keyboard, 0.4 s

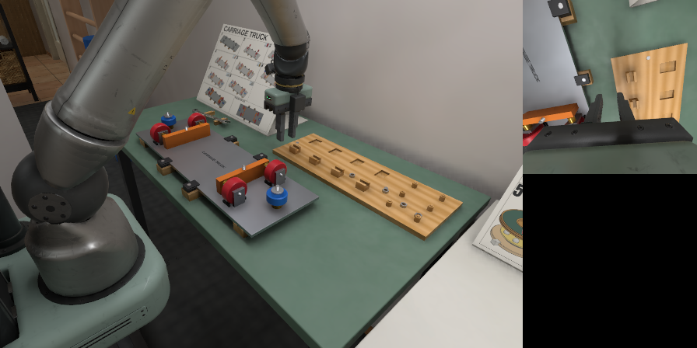R 67 361 738, 0 100 0, 83 0 56, 26. Base. Camera 423, 1 55 84, 100 -1 0

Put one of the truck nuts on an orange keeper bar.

> d86 f6 s41 q2
